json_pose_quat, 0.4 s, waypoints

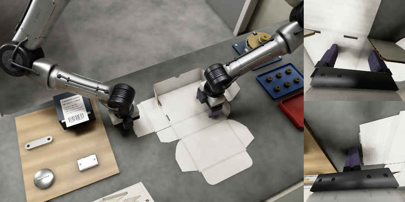R 302 -270 20, 0 0 -100, 1 100 0, 0. L 355 51 15, 0 0 -100, 100 -2 0, 83. Base. Camera 715 -378 866, -46 24 -85, 43 90 2
{"right": {"position": [0.302, -0.270, 0.020], "rotation": [0.001, -0.004, -1.000, -0.001], "gripper": 0.000}, "left": {"position": [0.355, 0.051, 0.015], "rotation": [0.000, -0.713, -0.701, 0.000], "gripper": 0.083}, "base": [0.000, 0.000, 0.000]}

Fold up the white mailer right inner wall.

{"right": {"position": [0.302, -0.270, 0.015], "rotation": [0.000, -0.004, -1.000, 0.000]}, "left": {"position": [0.354, 0.051, 0.006], "gripper": 0.084}}
